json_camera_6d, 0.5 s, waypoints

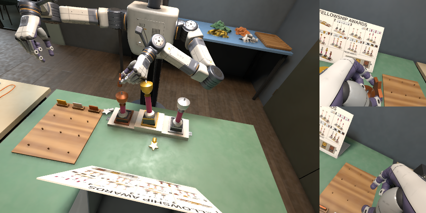R -444 -199 608, 14 73 66, -14 68 -72, 22, tips 15 21 124, 15 73 126, 6 44 74, -10 40 66, -21 39 60. L -160 -115 655, -83 51 22, -23 -67 70, 11, tips 15 -28 124, 15 -65 125, 7 -44 66, -10 -42 59, -21 -41 53. Base. Camera 1417, 12 -71 -69
{"right": {"position": [-0.444, -0.199, 0.608], "rotation": [0.980, -0.010, -0.198, -0.139, 0.678, -0.722], "gripper": 0.022, "thumb": [0.015, 0.021, 0.124], "index": [0.015, 0.073, 0.126], "middle": [0.006, 0.044, 0.074], "ring": [-0.010, 0.040, 0.066], "little": [-0.021, 0.039, 0.060]}, "left": {"position": [-0.160, -0.115, 0.655], "rotation": [-0.509, -0.534, -0.675, -0.231, -0.671, 0.705], "gripper": 0.011, "thumb": [0.015, -0.028, 0.124], "index": [0.015, -0.065, 0.125], "middle": [0.007, -0.044, 0.066], "ring": [-0.010, -0.042, 0.059], "little": [-0.021, -0.041, 0.053]}, "base": [0.000, 0.000, 0.000]}

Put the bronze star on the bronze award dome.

{"right": {"position": [-0.444, -0.198, 0.608], "rotation": [0.980, -0.010, -0.198, -0.139, 0.679, -0.721], "gripper": 0.023, "thumb": [0.016, 0.021, 0.124], "index": [0.015, 0.072, 0.125], "middle": [0.006, 0.044, 0.074], "ring": [-0.010, 0.041, 0.066], "little": [-0.021, 0.039, 0.059]}, "left": {"position": [-0.151, -0.112, 0.657], "rotation": [-0.475, -0.522, -0.709, -0.256, -0.688, 0.679], "gripper": 0.000, "thumb": [0.016, -0.033, 0.123], "index": [0.016, -0.060, 0.124], "middle": [0.007, -0.044, 0.066], "ring": [-0.010, -0.042, 0.059], "little": [-0.022, -0.041, 0.053]}, "base": [0.000, 0.000, 0.000]}
